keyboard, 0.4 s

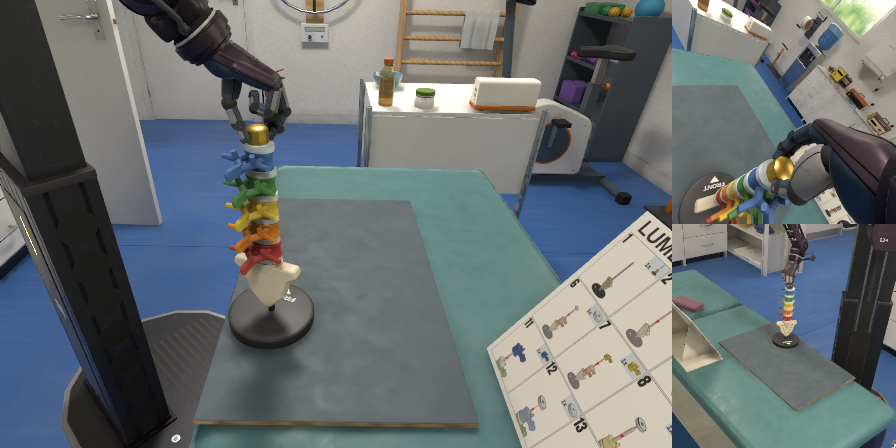R -99 189 529, 0 100 0, 92 0 38, 19, tips 7 22 104, 21 52 104, 10 56 105, -8 35 48, -18 34 43. Base. Camera 525, 1 53 85, 100 -2 0

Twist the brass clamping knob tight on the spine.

> e15 x15 thumb 4 1 -1 index -1 1 0 middle 0 -2 -2 ring 0 2 -1 little 0 1 0
